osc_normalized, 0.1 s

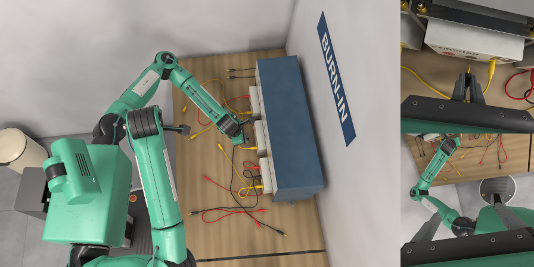R 314 147 650, -3 26 -97, 11 -96 -26, 110. L 593 380 42, 41 5 -91, 13 -99 1, 11. Base. Camera 529 -246 1611, -9 38 -92, 100 5 -8

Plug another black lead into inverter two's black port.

[0.000, 0.000, 0.000, 0.000, 0.000, 0.000, -1.00, 0.025, 0.003, 0.002, 0.000, 0.000, 0.000, 1.00, 0.000, 0.000, 0.000]
